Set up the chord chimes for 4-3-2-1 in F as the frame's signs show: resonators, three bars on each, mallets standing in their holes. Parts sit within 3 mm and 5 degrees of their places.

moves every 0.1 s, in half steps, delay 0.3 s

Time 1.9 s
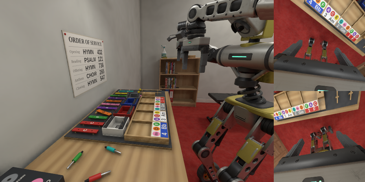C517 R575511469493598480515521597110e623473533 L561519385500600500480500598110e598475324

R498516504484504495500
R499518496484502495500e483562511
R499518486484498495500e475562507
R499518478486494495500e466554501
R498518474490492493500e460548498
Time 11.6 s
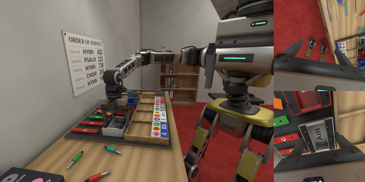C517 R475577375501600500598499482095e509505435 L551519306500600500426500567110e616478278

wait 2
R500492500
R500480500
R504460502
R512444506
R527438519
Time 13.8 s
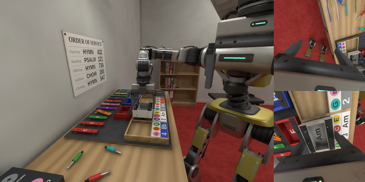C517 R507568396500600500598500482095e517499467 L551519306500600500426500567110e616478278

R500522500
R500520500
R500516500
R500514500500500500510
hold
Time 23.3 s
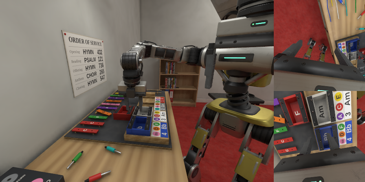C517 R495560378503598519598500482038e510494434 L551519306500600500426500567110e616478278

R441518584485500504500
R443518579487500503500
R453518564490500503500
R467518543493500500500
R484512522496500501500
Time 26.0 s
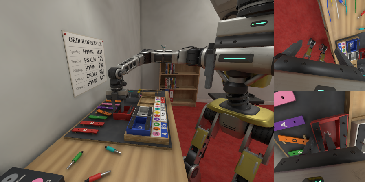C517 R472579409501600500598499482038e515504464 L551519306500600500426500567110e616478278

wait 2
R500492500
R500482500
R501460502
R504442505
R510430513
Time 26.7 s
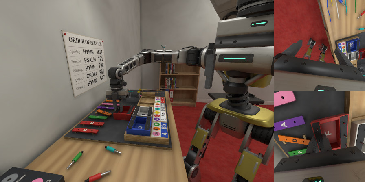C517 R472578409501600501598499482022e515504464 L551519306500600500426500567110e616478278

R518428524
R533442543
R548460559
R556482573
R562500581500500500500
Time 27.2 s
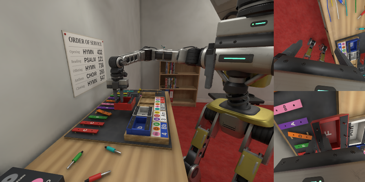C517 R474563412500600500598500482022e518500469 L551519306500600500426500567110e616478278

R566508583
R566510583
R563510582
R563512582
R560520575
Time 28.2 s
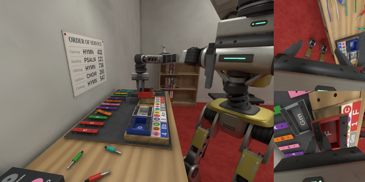C517 R507564453500600500598500482022e558513504 L551519306500600500426500567110e616478278

R500500500
hold
R500500500
R499508498
R497520500
R500524500
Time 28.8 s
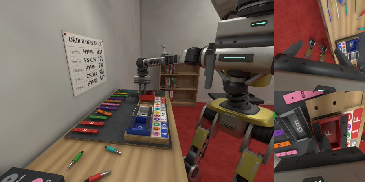C517 R509569456500600500598500482022e562514505 L551519306500600500426500567110e616478278

R500520500
R500516500
R500514500500500500510
R500508500500500500509
hold
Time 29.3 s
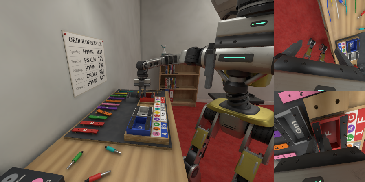C517 R509574456500600500598500482022e561513505 L551519306500600500426500567110e616478278

hold
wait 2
R500486500
R500470500
R500458500
R492452503497500500507e504506502
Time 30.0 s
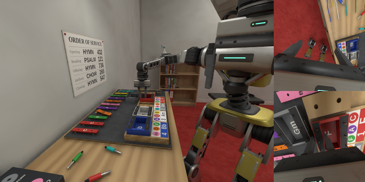C517 R509576456500600500598500482031e561513505 L551519306500600500426500567110e616478278

R471460515491498502500e503510500
R449474529484494502500e499508498
R434490538481492502500e489504496
R426500542480492503500
R428506540480494503500
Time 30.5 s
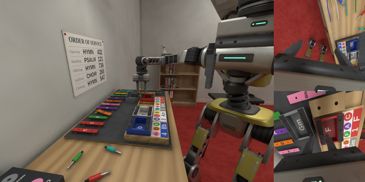C517 R506565457499600497599500483038e562514505 L552519306500600500426500567110e616478278

R432506537481494502500
R448510527487494503500
R468512517491496502500
R487508510
hold
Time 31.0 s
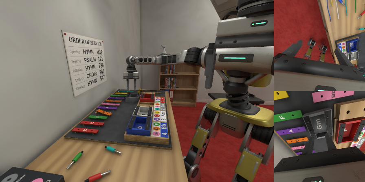C517 R487565468499598478599499490038e556513503 L551519306500600500426500567110e616478278

R500502500
hold
R500498500
R498484501500502500500
R497474502500504500500
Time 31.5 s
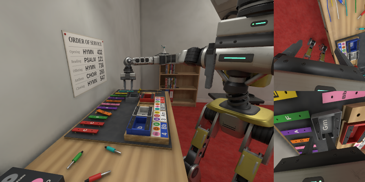C517 R483566471499597474600499492038e554512502 L551519306500600500426500567110e616478278

R497484502500504500500
R498504501500504500500
R498528501
R500546500
R500554500e499506498
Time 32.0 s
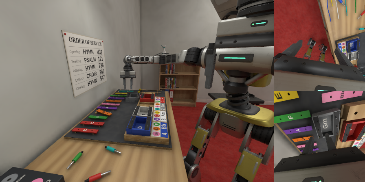C517 R482563471498597474599499489038e554512502 L551519306500600500426500567110e616478278

R500552500
R500540500
R501526502
R500512500
hold
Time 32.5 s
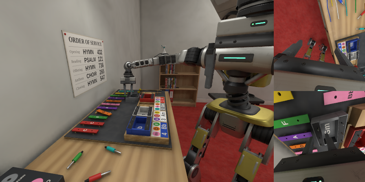C517 R482576471498597474599499488038e553513502 L551519306500600500426500567110e616478278

R500500500
R500500500500500500462
hold
hold
hold
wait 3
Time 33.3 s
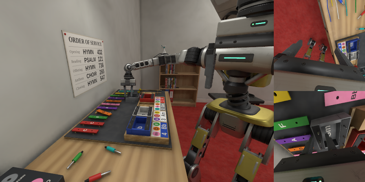C517 R482578471498597474599499488038e553512502 L551519306500600500426500567110e616478278

hold
R500492500
R500480500
R500460497
R504442495
R507428487
R512424476
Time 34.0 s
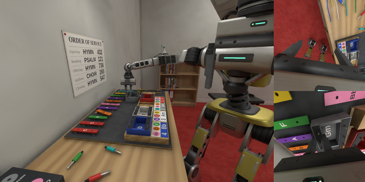C517 R482576471498597474599499488022e553513502 L551519306500600500426500567110e616478278

R521432456500502500500e503508500
R532444437
R539462420500504500500
R546478409499504498500
R548486405499504498500
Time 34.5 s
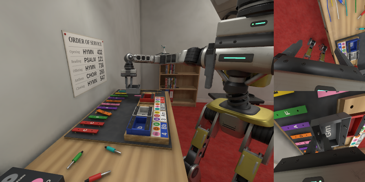C517 R484560467497597474599500488022e554513503 L551519306500600500426500567110e616478278

R545490405
R543506411500504500500
R539526422
R527550444497502500500
R516564465
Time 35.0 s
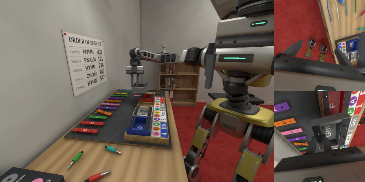C517 R496552444496597475599500484022e552511502 L551519306500600500426500567110e616478278

R509564483e495504496
R505550494
R502528499
hold
hold
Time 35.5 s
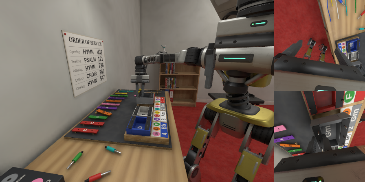C517 R503563427495597475598500482022e548510500 L551519306500600500426500567110e616479278

hold
R498510501502502499500
R498520504
R500524503
R500520500
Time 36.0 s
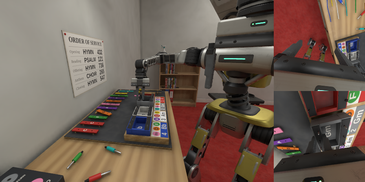C517 R504568427495597474598500483022e548510500 L551519306500600500426500567110e616479278

R500518500
R500514500500500500510
R500508500500500500509
hold
hold
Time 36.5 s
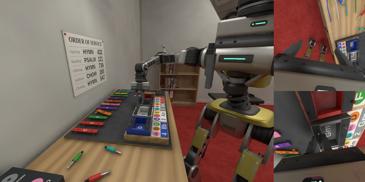C517 R503574427495597475598500482022e547510499 L551519306500600500426500567110e616479278

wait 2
R500486500
R500470500
R497456500500498500500
R491450502500490500507
R466464511504468499500
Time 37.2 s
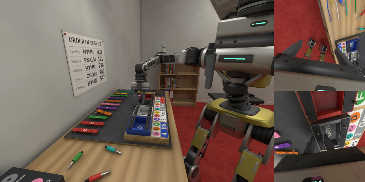C517 R503574427495597475598500482031e547510499 L551519306500600500426500567110e616479278

R436486522510444500500
R420504527513430500500
R415516527512424503500e439476454
R414520529512420506500e441472449 Le502494499
R413520531512420509500e446476446
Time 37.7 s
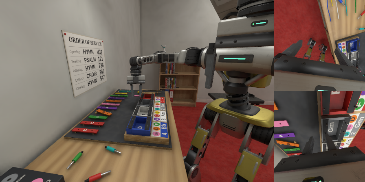C517 R496564430501598478600500505038e542508497 L552519306500600500426500567110e616479278

R409518532510420510500
R412520530510420510500
R415520530508422514500
R421520528505426514500
R439520522505444509500
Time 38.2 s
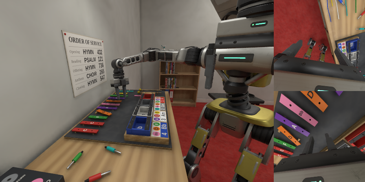C517 R472569438508599492570500571038e526502482 L551519306500600500426500567110e616478278

R460520513503466508500
R480512507501484504500
R495504504501494502500
hold
hold
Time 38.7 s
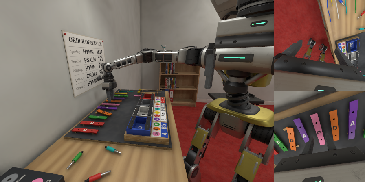C517 R455574444502600500522500598038e519504471 L551519306500600500426500567110e616478278

R500518500
R500534500498502501500
R499536498
R499528498
R500516500
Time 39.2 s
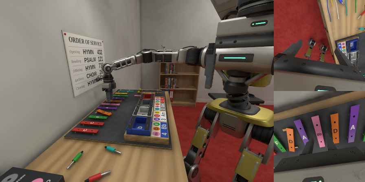C517 R453576445500600500517499598038e518504470 L552519306500600500426500567110e616478278

hold
hold
R500500500500500500462
hold
hold
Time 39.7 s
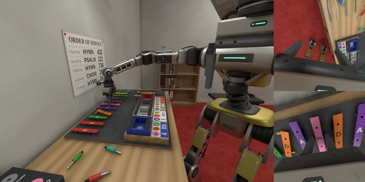C517 R453583444500600500518500598038e518507469 L551519306500600500426500567110e616478278

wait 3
R500492500
R500482497
R508466484
R520456467
R533460444
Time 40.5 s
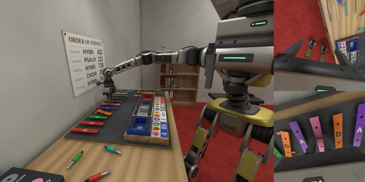C517 R453582445500600500518500598023e518506469 L551519306500600500426500567110e616478278

R541470426e502478499
R547478413
R552480410
R553482409
R552482407
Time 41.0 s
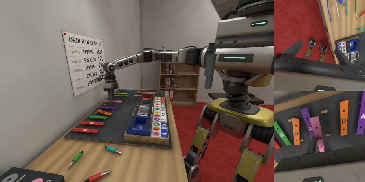C517 R458573435499600500518500598023e519502471 L551519306500600500426500567110e616478278

R552482407
R551484408
R551484408e483480448
R552482407
R551482408
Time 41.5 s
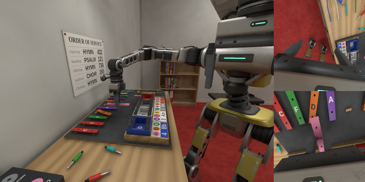C517 R472568410499600500518500598023e516499464 L551519306500600500426500567110e616478278

R552484410
R551484408
R551484408
R549494412e497488427
R544506423
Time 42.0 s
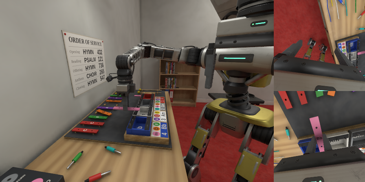C517 R488563382500600500518500598023e511495449 L551519306500600500426500567110e616478278

R530522447
R515532471
R507524490
hold
R500500500
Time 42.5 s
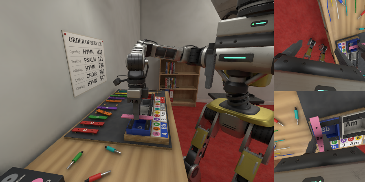C517 R499563360500600500518500598023e510493430 L551519306500600500426500567110e616478278

hold
R498502501
R498508501
R497516500501500502500
R499518498
R500516500
